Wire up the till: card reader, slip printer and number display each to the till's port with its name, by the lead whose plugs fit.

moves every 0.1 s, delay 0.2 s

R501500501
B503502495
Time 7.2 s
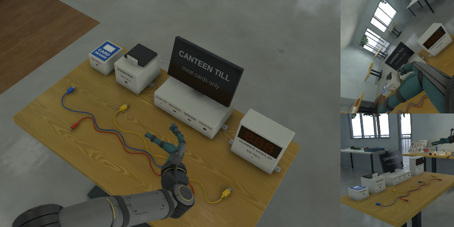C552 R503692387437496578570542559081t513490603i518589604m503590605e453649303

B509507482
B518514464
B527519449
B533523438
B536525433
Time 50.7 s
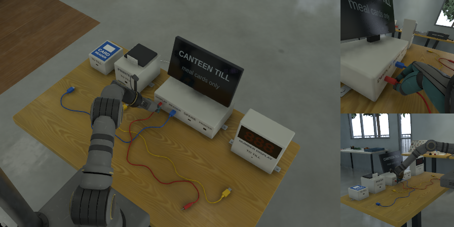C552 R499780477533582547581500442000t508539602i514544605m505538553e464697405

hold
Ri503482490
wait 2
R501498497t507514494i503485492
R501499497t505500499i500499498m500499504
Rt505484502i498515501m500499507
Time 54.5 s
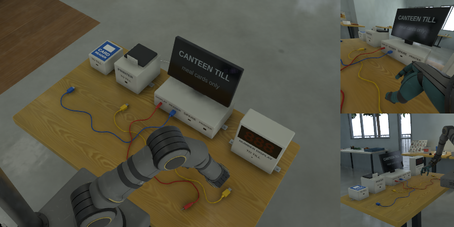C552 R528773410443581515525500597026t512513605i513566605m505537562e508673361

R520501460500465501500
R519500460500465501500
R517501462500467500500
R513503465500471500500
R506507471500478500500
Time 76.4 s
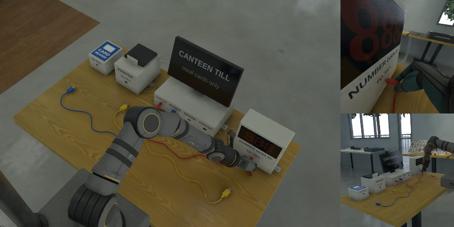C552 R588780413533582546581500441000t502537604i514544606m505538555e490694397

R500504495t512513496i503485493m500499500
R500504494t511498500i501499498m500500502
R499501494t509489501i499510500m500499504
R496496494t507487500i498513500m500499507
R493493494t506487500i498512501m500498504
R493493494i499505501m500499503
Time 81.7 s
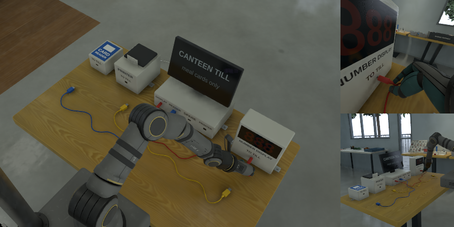C552 R585780408533582547582500442001t513530604i513549605m505537563e494686391

R503499507t500503500i501496500
R505499506t500503500i501496500
R505499507t500504500i500496499
R506500507i500497499
R506500508t502504499i501496499
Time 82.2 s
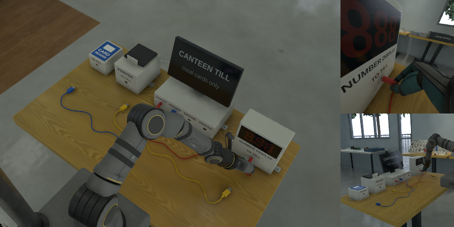C552 R586780411533582547582500442000t512533604i514544606m505537563e493688393

R506499507t503512496i502488496m500500498
R506499507t504519492i503481492m500500497
R505498507t504520492i503480491
Rt505520492i504481491m500500497
hold
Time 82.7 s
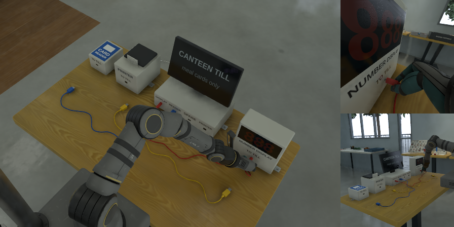C552 R588780412533582547581500442000t509533604i514542605m505537560e492692395

Rm500500497
hold
R503499504m500500498
R501500501t506512496i502489495m500500501
R499501498t505500499i500502499m500499504
R499501497t505491500i499511500m500500505
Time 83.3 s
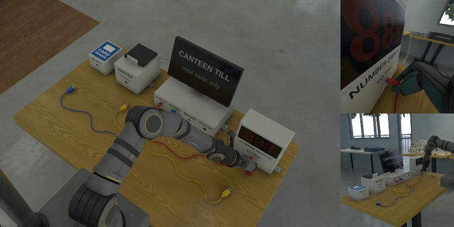C552 R588780413533582547581500442000t508534604i514542605m505537556e491692395

R498500496t504490501i498513501m500500505
R496497493t503490501m500500504
R493495490t501495500i499505500m500500502
R493494490t500499500
R494496493
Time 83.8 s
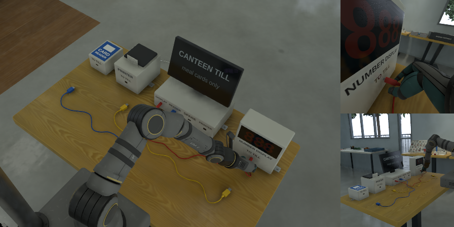C552 R587780411533582547582500442009t513524604i513554606m505537562e493690394

hold
R499499498
hold
hold
hold
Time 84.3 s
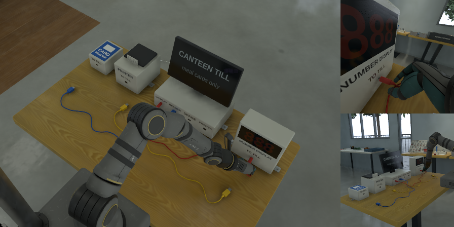C552 R585779409533582547582500442009t513524604i513554605m505537563e493686391

R501498500t500505500i501496500
R502497499
Rt500505500
Rt500504500i500496500
hold
Rt500499500i500496501
R500500500i500496501
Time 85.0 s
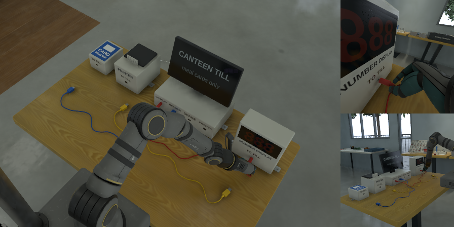C552 R586778408533582547582500442002t513529605i514550605m505537563e493685391

R500500501i501495500
R500500503t500505499i501495498
R500500504t501513496i502489495m500500498
R501500506t502520493i503484492m500500497
R502500507t502515495i502488495
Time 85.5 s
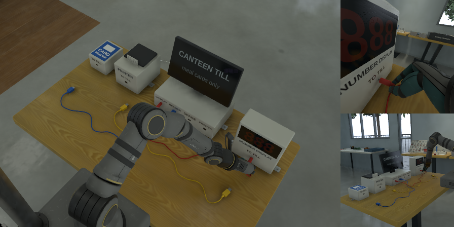C552 R586778409533582547582500442000t513528605i514544606m505537563e493686391

R503499508t502515495i502487494m500500497
R504498510t503515494i503484493m500500497
R505498512t504517493i503481491
R506497515t503519491i501480489m500500497
Rt505520491i504479488
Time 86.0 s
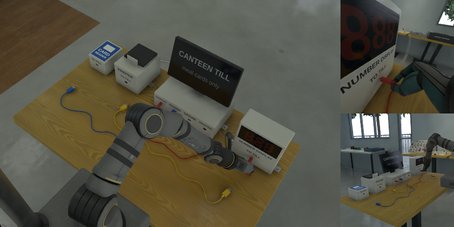C552 R586779409533582546581500442000t512535603i517543605m505537558e492688393

Rt505519491m500500497
hold
hold
R504496511t506515493m500501498
R504497512
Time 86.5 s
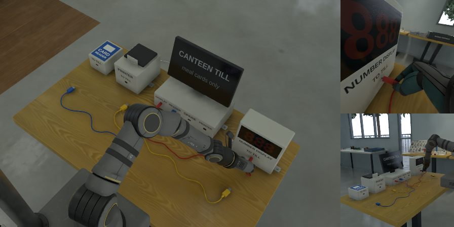C552 R586779411533583546581501441000t509539601i514543605m505537555e491690395

R504498513
hold
R501497509
R501496508
hold
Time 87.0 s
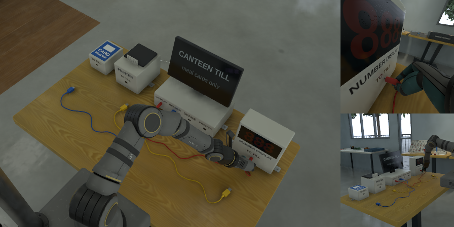C552 R587780412533582546581500441000t506541600i514543604m505538553e490691396

hold
R501498500t508510495i503482491m500500501
R501500494t507499500i501494497m500500503
R500500493t507486503i499508500m500498506
R499499493500500499500t506483504i498514501m500500506
R497499493506501497500t505484504i498515502
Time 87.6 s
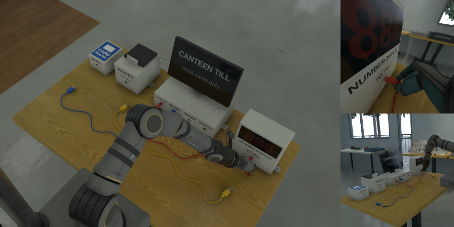C552 R587780412533582547581500442000t507540601i515542604m505538554e492690394

R496498493512501494500i499509501m500501503
R496497493518501492500t500497500
R496496495521501490500
R497497496522501490500m500499501
R497499497523501490500
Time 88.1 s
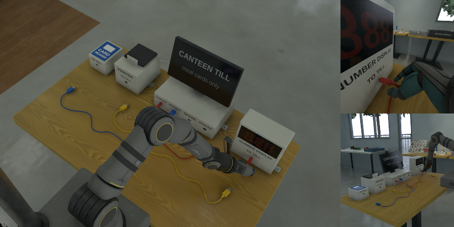C552 R586780409538574555581502441013t513522605i513556605m505538561e500684385

R497500498523501490500
R498502498523501490500m500500501
R498503498522501490500
R499503498520501491500
R499501499513501494500
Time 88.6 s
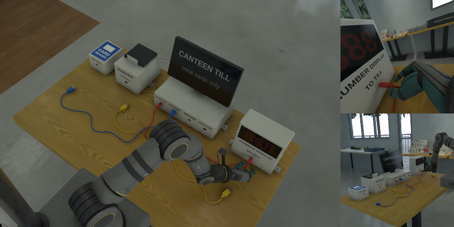C552 R585778408549546574580510441011t513523604i513556605m505537562e509686376

hold
R500499500502500499500
hold
hold
R501502502
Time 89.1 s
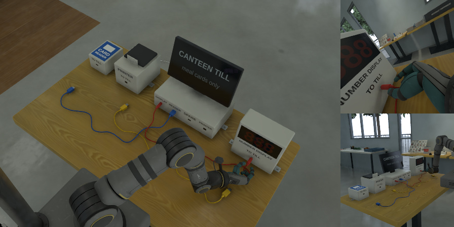C552 R585778408553527581581514443012t513523604i513556605m505537562e513692374

R501504503
hold
R501502502
hold
Rm500499500
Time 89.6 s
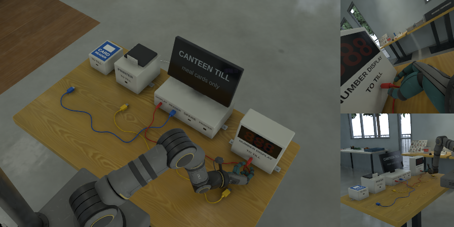C552 R585779409552527581581514443012t513523604i513556605m506537562e513693374

hold
R500499500t500502500i500498500
R499499500t500504500i500496500
R498498500t500504500
Rt500504500i500496500
R499499500t500504500i500496500
Ri500496500
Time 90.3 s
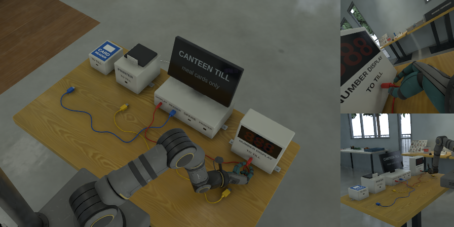C552 R585779409552527581581514443007t513526604i513553605m506536562e513693374

Rt500504500i501495500
Rt500499500i501495500
Ri501495500
R500499500i500495500
R500498501i500495499
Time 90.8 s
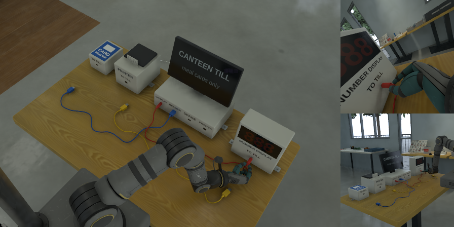C552 R585779409552527581581514443000t513529605i514547605m506536562e513692374

R500498502t501508498i501493497
R500498504t502516495i503487494m500500498
R501498505t502521492i503482491m500500497
R502498507
R503499508m500500497
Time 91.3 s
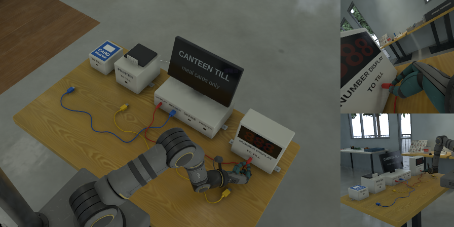C552 R585779409553527581581514443000t513529604i515544605m506536562e513692374

R503500509t504518493m500500497
R503500509
Rm500500497
hold
hold
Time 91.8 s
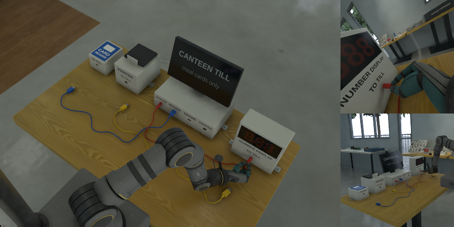C552 R585778410553527580580514442000t510530604i515543605m506536557e513692375

R504500509m500500498
R505500510
hold
R505499511
Rm500501499
hold
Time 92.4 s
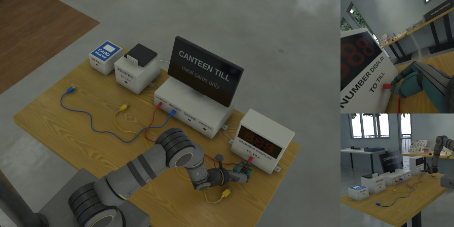C552 R586778410553527580580514442000t510531604i515543605m506536554e513692375

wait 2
R502501505
R501501502
R500501500
R499501498
R499501498
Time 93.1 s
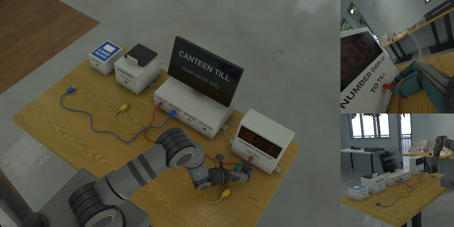C552 R586778411553527580581514442000t510531604i515543605m506537553e513692375

hold
hold
R499500499m500501500
Rt503511496i500490495m500500502
R498499499t502497500i498506500m500500505
Rt502488501i498517501m500499508
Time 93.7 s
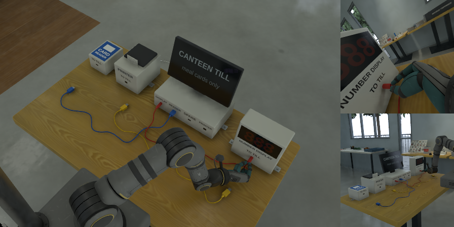C552 R586778410553527581581514443000t511530604i516543605m506538553e513692374

Rt502486501i499519501m500499507
Ri499515500
Rt500495500i499506500
Ri500501500
hold
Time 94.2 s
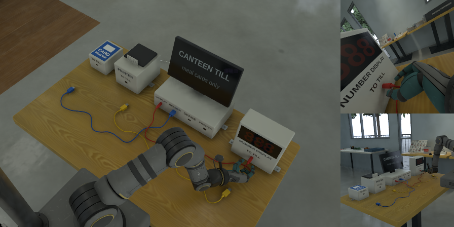C552 R585778410552527581581514443019t513517605i513562605m506536562e513692374

R500498500t500499500i500501500
R498492496499500501500t500495500i500504500
R493485491497501502500
R484479481492502504500
R475478472486504507500
R469484466482505509500
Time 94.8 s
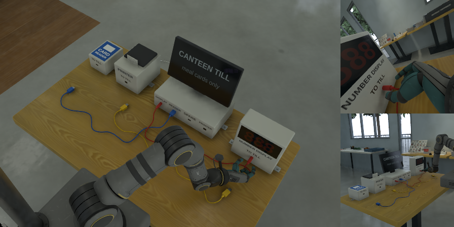C552 R584775408553530580580514442025t513513605i513565606m506536562e512689374

R466492464481505511500
R466499463480505512500
R465501463480505512500
R466502463480505513500
R466502465480505513500
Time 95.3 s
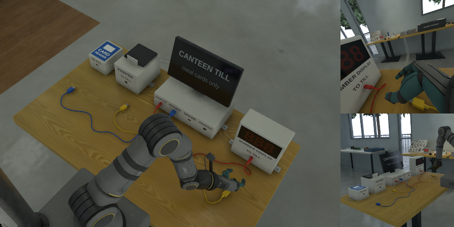C552 R571771393551556565574508434026t513512604i513566606m506536562e502672371

R470503468482505512500
R475505474484504511500
R485509483488503509500
R494513493492502506500e497505513
R501512499495502503500e501509513
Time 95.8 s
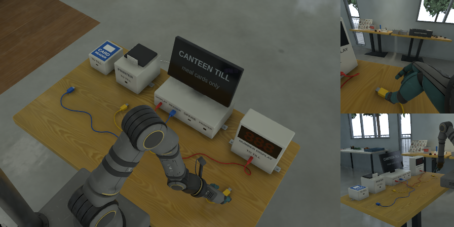C552 R557773378544579543569502428026t513512604i513566606m506536562e493664370

R503508502e502508510
R503504502
R501502501500500500500
hold
hold
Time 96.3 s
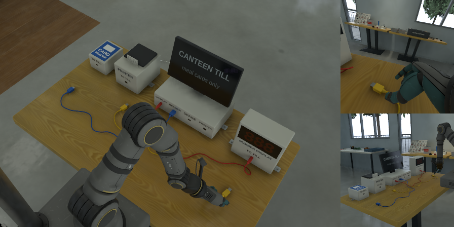C552 R557777377541583538567500426026t513512604i513566606m506536562e493666374

hold
R504504504500501500500t500506500i500494500
R508510508500502500500
R512517513500502500500t500506500i500494500
R513521515500503500500t500505500i500494500
R512519513t500504500i500494500
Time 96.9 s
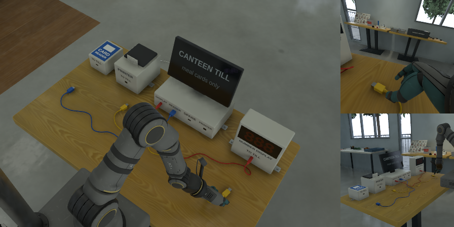C552 R558779378542583537567500426021t513516605i513562606m506536562e493668376

R509515510t500504500i500493500
R506510506t500504500i500493500
R504506503t500505500i501493500
R502503501t500505500i501493500
Rt500501499i501496499
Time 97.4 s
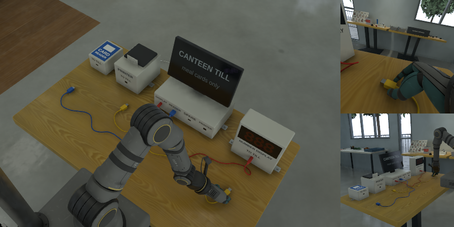C552 R563786383543583536565500424010t513522605i513553606m506536562e497675381

Rt500506498i501492497
Rt500512496i502487495m500500498
R501502501t500516495i502485494m500500497
hold
Rm500500497
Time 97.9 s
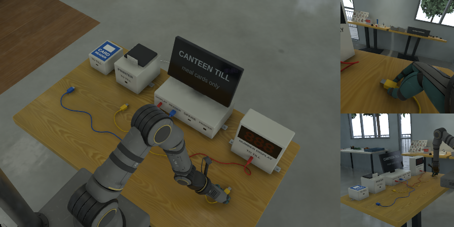C552 R563786384543583536565500424007t514523604i514549606m506536561e497676381

Rt501515496m500500497
hold
R501501501
R501493501m500500497
R500483502
R497467506500498500500t500513496i502488495
R492459513500497500500t500509498i501492497m500501498
